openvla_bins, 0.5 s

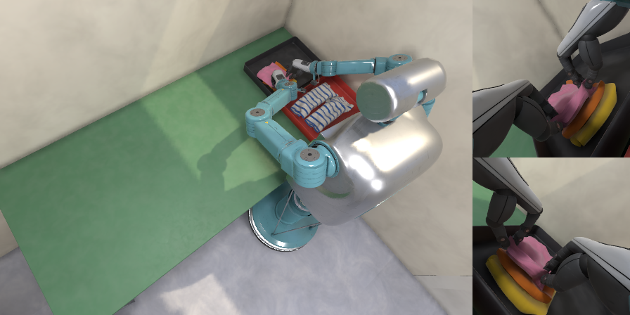R 278 -434 1413, -41 26 87, -69 -72 -10, 0, tips 16 36 124, 22 50 125, 4 51 125. L 201 -384 1381, -11 7 99, 27 96 -3, 1, tips 14 -28 123, 18 -44 123, 5 -43 124. Base. Camera 1939, 13 -39 -91

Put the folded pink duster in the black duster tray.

132 133 126 125 130 127 0 128 128 128 128 128 128 128 128 128 131 134 126 125 129 127 0 128 128 128 128 128 128 128 128 128 128 128 128
